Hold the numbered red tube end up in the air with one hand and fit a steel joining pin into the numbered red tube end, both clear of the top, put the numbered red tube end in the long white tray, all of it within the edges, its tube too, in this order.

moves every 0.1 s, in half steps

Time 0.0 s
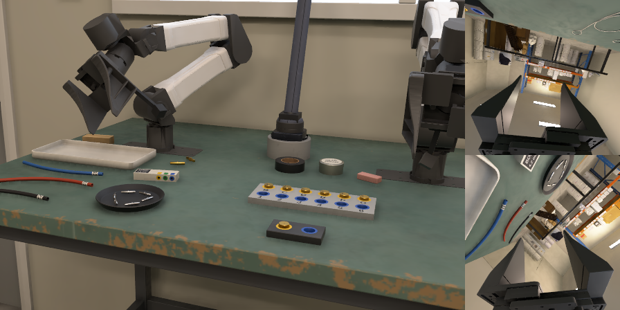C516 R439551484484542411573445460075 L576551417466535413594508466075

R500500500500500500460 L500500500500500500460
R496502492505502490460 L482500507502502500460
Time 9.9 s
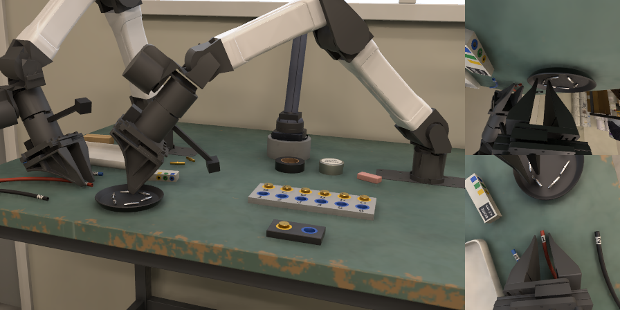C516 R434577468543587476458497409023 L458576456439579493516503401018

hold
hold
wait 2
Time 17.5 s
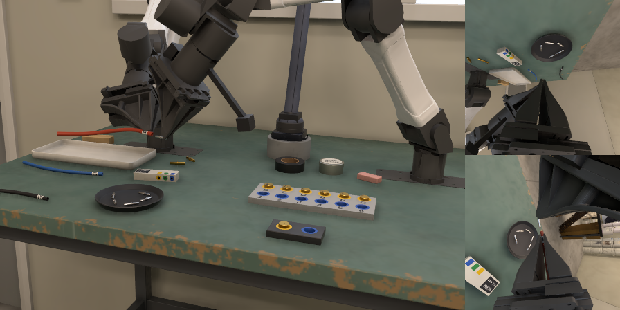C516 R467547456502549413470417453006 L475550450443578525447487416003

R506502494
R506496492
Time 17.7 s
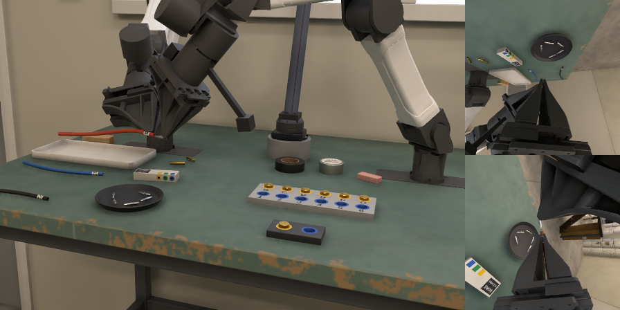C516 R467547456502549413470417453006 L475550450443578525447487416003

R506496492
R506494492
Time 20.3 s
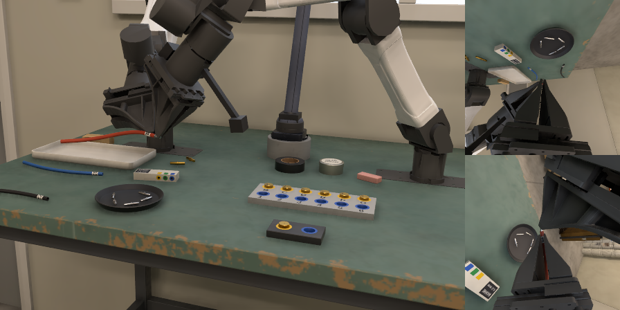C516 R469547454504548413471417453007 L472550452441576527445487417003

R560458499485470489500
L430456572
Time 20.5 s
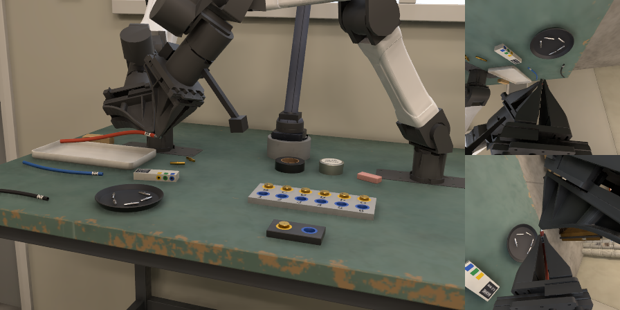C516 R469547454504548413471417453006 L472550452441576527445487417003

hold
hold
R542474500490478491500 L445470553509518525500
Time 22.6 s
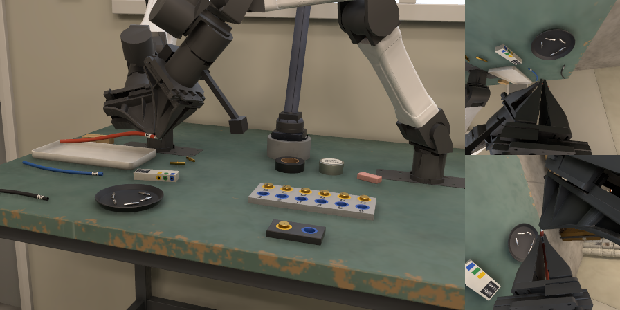C516 R468548455502549413471417452006 L472551451442577526446487417003

R506498500498498498500 L498500506502502500500
R506498500500498498500 L498502504
L498502504500502500500
hold
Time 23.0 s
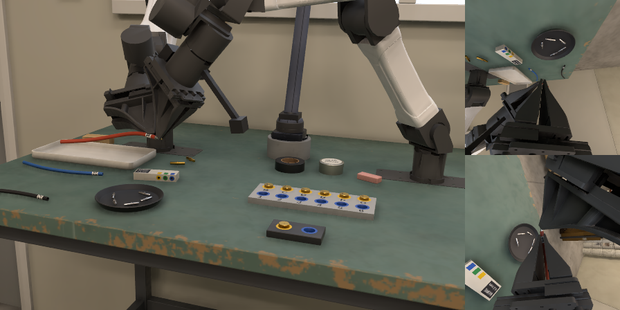C516 R468548455502549413471417452006 L472551451442577526446487417003

hold
L502504498500500500517
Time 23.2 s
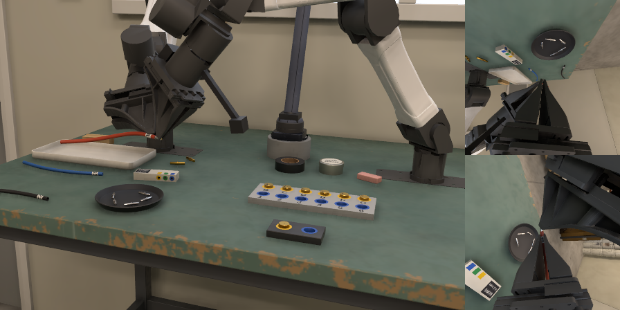C516 R468548455503549413471417452006 L472551451442577526446487417004

L506504496500500498500
L506506500
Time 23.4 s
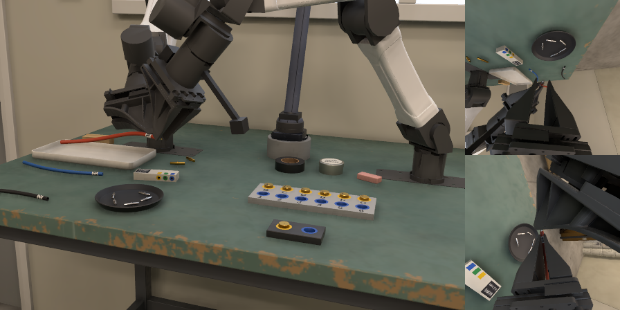C516 R468548455503549413471417452006 L473551451443578526446488417020

L504502500
hold
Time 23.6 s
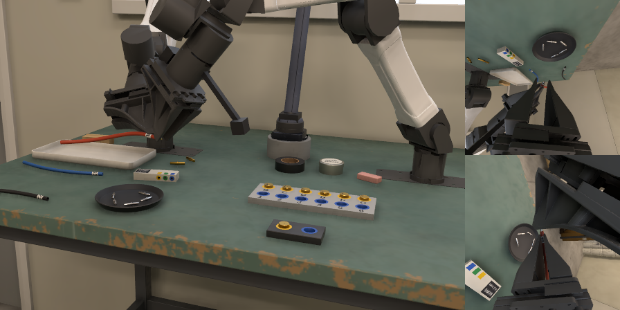C516 R468548455503549413471417452006 L473552451443578526446488417020

hold
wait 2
R487492517504500494500 L525488483
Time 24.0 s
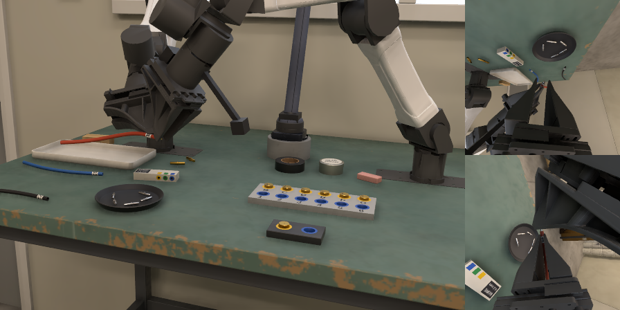C516 R468548455503549413470417452006 L473552451443578526446488417020

R470486538513502487500 L550476467500500502500
R454488561523508479500 L571470456
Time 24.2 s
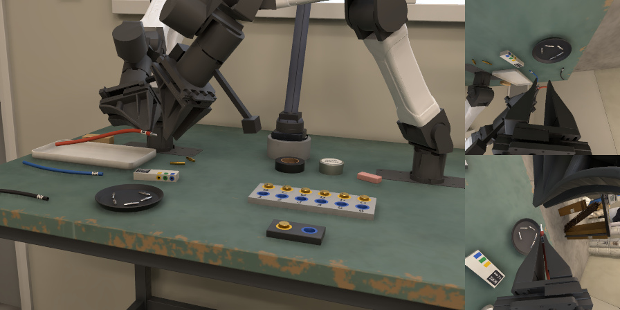C516 R464547460504554416465422448006 L479550446443578526446488417020

R449496579534514474500 L575470454
R450504595538516472500 L568476460
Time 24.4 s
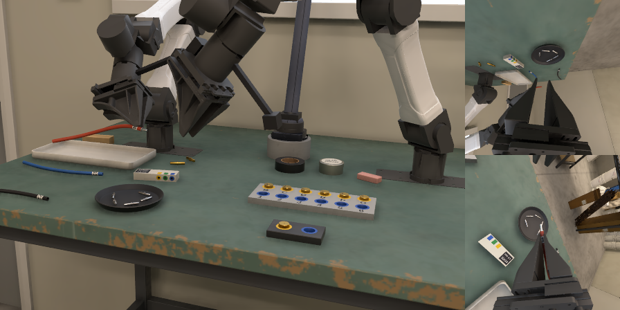C516 R459548469505564424456433440006 L486547441442578525446487417020

R452506603540516470500 L560480463
R456508602540516468500 L548486471502502500500
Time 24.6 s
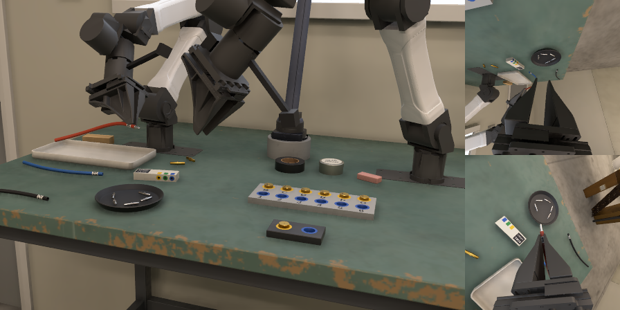C516 R453549479508575434446447434006 L492546438442578526446487417020

R460510598540516466500 L539490478
R465514592540516468500 L525494489
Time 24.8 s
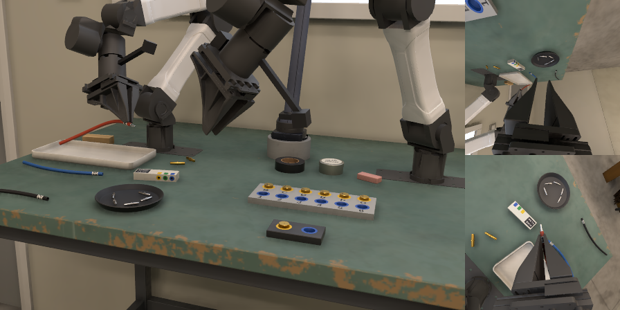C516 R449552489513583445437464431006 L495545436443578526446488417020

R471520582538518468500 L512494497
R478532573538518466500
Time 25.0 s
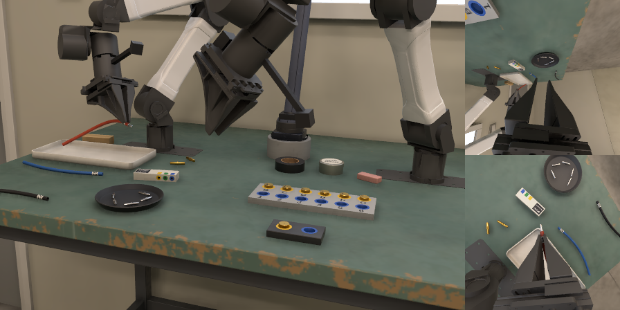C516 R446554497518588456430480431006 L495545435443578526446488417020

R487546559536514468500
R489560543523508479500
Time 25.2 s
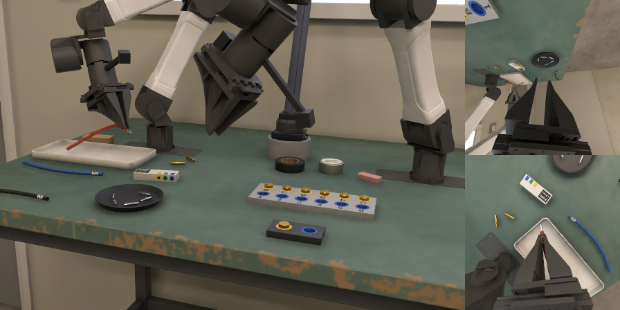C516 R445559503526590465426495433006 L495545435443578526446488417020

R490570529
R497572520
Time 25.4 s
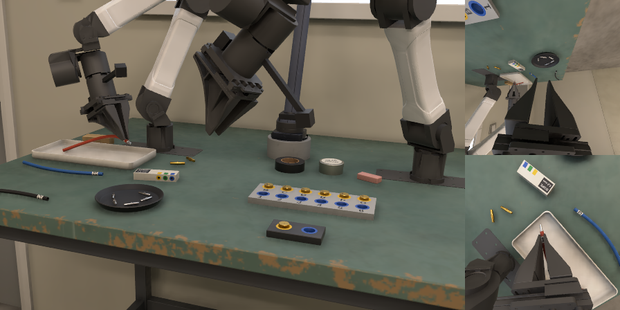C516 R444567505527590467425498434006 L495545435443578526446488417020

R499562512500500500500
R500550506
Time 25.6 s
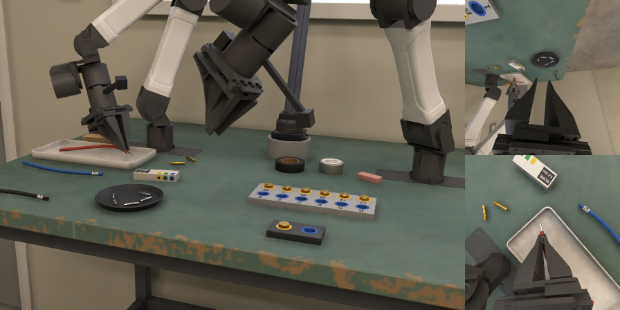C516 R444571506527590466425498434006 L495545435443578526446488417020

R500538502
R500524500
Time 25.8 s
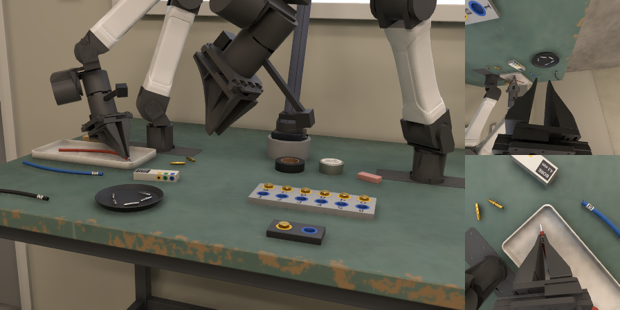C516 R443575506527590466425497433006 L495545435443578526446488417020

hold
hold
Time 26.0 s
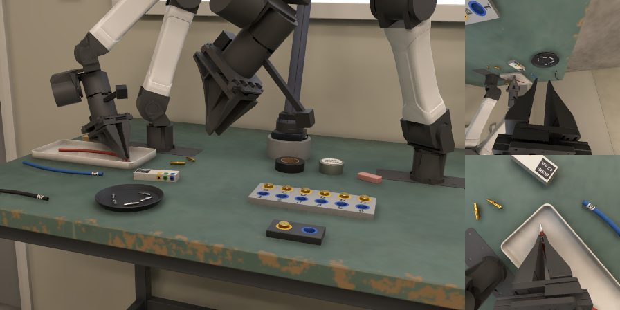C516 R443576506527590466425497433006 L495545435443578526446488417020

R500504502502500500518
hold
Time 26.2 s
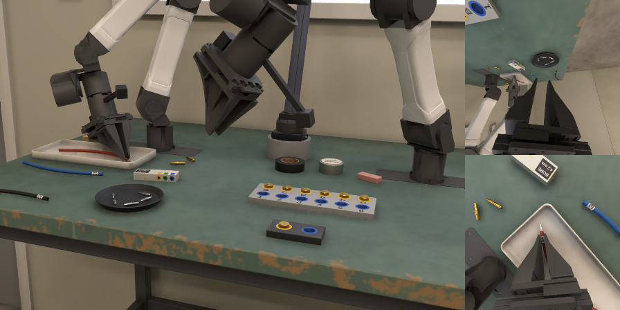C516 R444576506527590467426498433020 L495545435443578526446488417020

hold
hold
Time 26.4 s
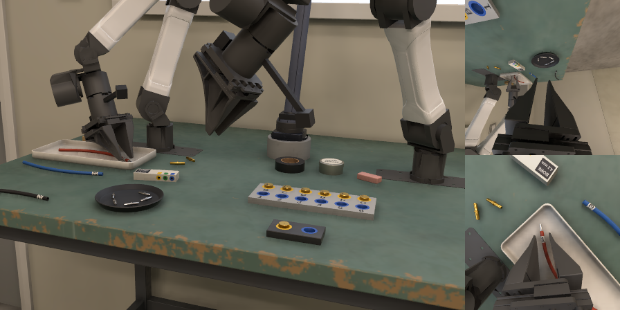C516 R444576506527590467425498433025 L495545435443578526446488417020

hold
hold
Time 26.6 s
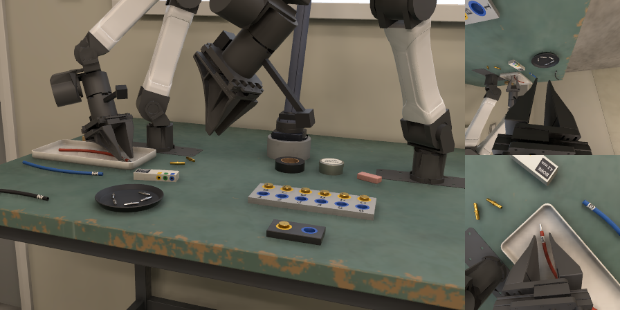C516 R444576506527590467425498433025 L495545435443578526446488417020

R498480498500502500500
R494454496
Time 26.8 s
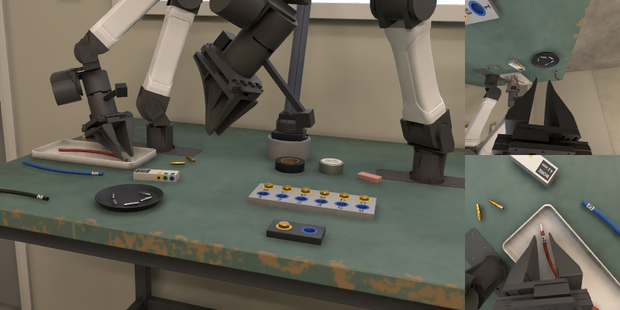C516 R444575506527590467425498434025 L495545435443578526446488417020

R492430492
R493420490498500502500
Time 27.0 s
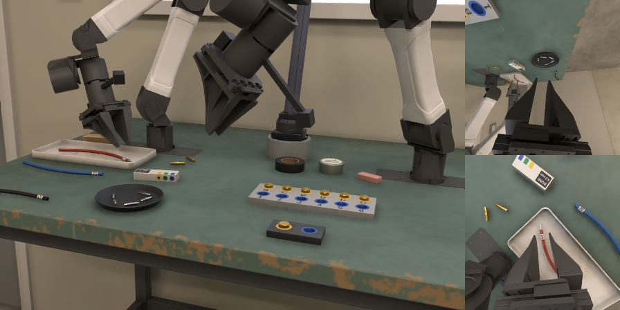C516 R443566505527590466425497434025 L495545435443578526446488417020

R493420488
R493426486
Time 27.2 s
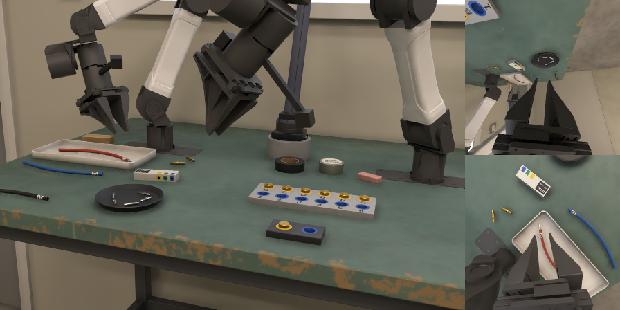C516 R442559504526590466425497434025 L495545435443578526446488417020

R491438483500500498500
R491450485
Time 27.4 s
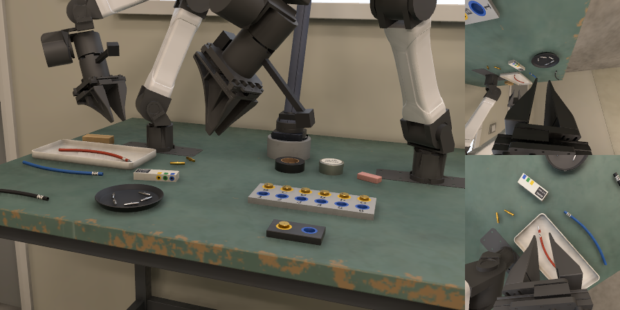C516 R441553502527590466425497434025 L495545435443578526446488417020

R493470490
hold
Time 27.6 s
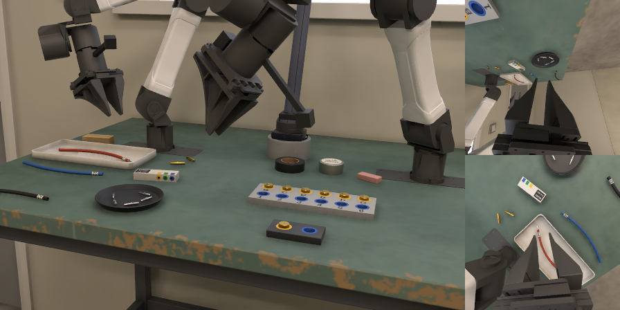C516 R440551502527590466425497434025 L495545435443578526446488417020

hold
hold
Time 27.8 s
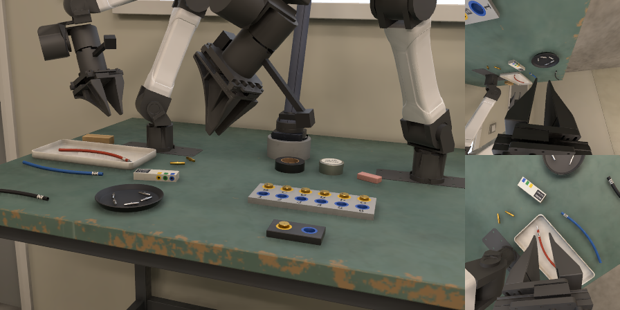C516 R440551502526590466425497434025 L495545435443578526446488417020

hold
hold
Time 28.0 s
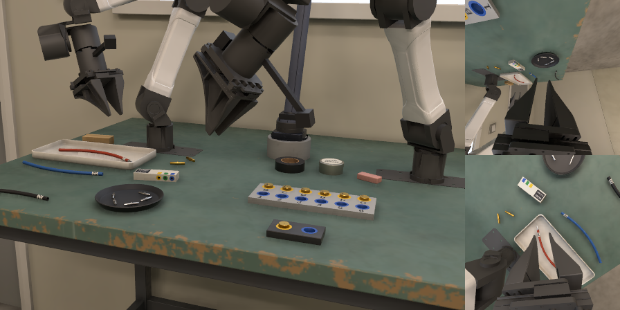C516 R440551502526590466425497434025 L495545435443578526446488417020

hold
hold
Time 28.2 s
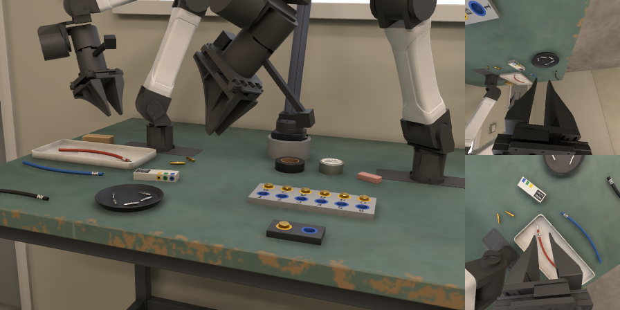C516 R440551502526590466425497434025 L495545435443578526446488417020

hold
hold
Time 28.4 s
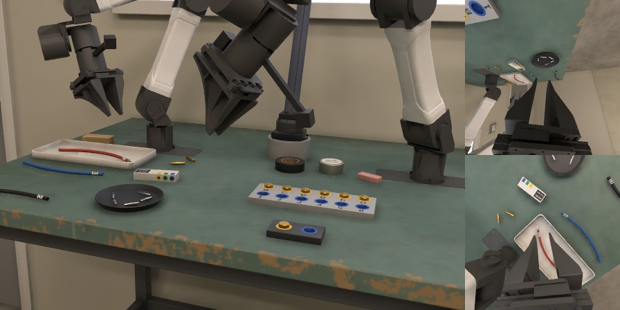C516 R440551502526590466425497434025 L495545435443578526446488417020

done
